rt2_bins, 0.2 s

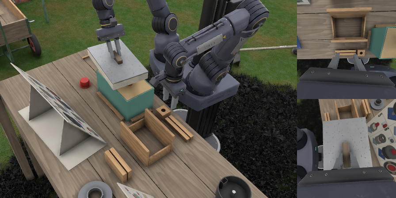R 441 -24 256, 1 47 -88, 100 -3 0, 22. L 371 296 217, 0 0 -100, 0 -100 0, 44. Base. Camera 903 936 1049, -40 -59 -71, -85 52 4

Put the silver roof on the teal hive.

0 116 142 113 127 128 146 223 128 128 128 128 128 128 153 128 128 128
